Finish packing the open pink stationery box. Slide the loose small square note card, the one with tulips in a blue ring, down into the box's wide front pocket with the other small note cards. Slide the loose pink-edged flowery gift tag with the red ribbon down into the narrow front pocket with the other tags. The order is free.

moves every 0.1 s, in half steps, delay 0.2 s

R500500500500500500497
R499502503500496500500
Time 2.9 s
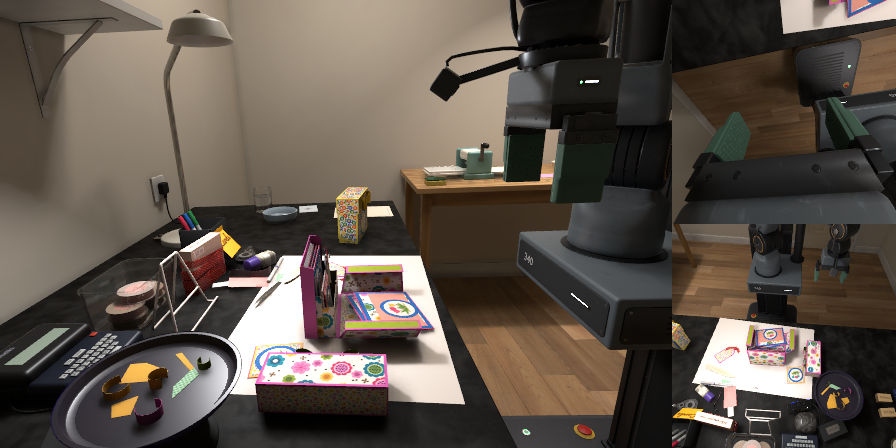C517 R552521342500600501504499600094e611445398

R498504508501492502494
R493506517503484505500
R489510526504476507500
R485516535506470506500
R482520542507468505494
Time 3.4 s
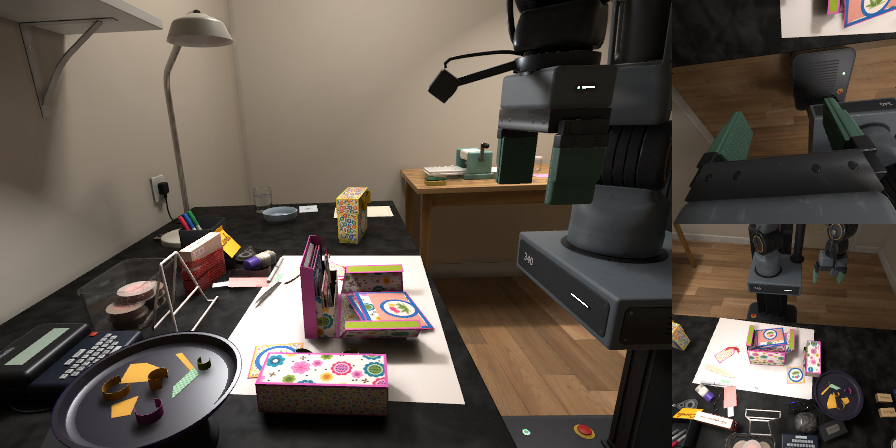C517 R551522345498600502494498600088e611445398

R477522549508466507500
R475524555510466506497
R473526560512468505500
R469528565513468502496
R466532571513468502500
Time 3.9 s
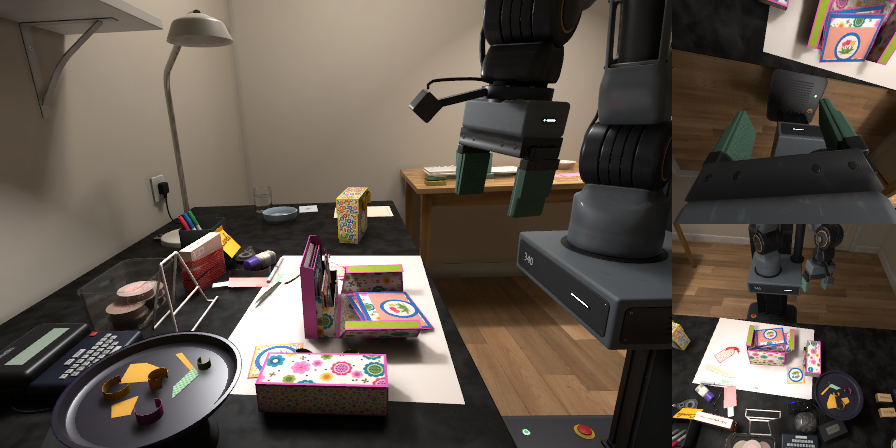C517 R545529358491599508463490593079e612445401

R461534576513468500497
R460536581515468499500
R459536584514470497496
R458538586514470497500
R455538586513470495497
